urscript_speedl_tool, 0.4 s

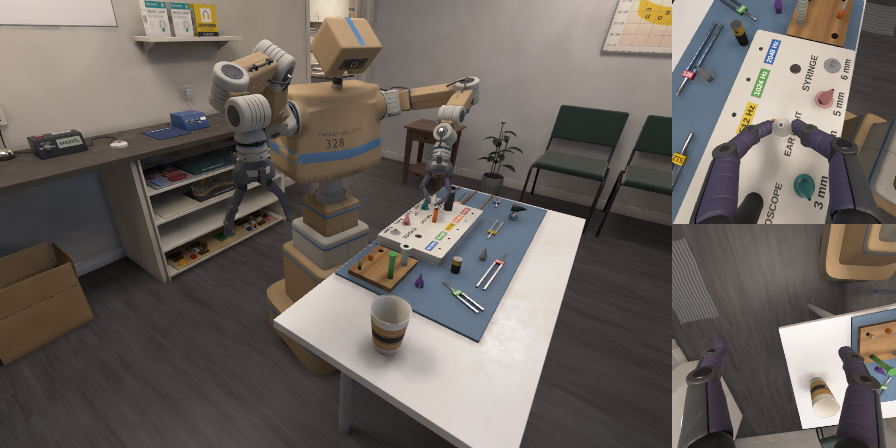R -166 382 694, 0 100 0, 78 0 62, 126, tips 0 -74 146, 0 74 147. L 345 513 1091, -18 82 -55, -95 0 32, 17, tips 0 15 146, 0 -18 147. Base. Camera 634, 1 49 87, 100 -2 0

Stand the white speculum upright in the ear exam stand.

speedl(in_tool([0.000, 0.000, 0.000, 0.00, 0.00, 0.00]), a=5) # right
rq_move(0) # right
set_thumb([0.000, 0.000, 0.000]) # right
set_index([0.000, 0.000, 0.000]) # right
speedl(in_tool([-0.071, 0.111, 0.052, -0.05, 0.01, 0.10]), a=5) # left
rq_move(250) # left
set_thumb([0.000, 0.018, 0.008]) # left
set_index([0.000, -0.025, 0.010]) # left
set_base([0.000, 0.000, 0.000])
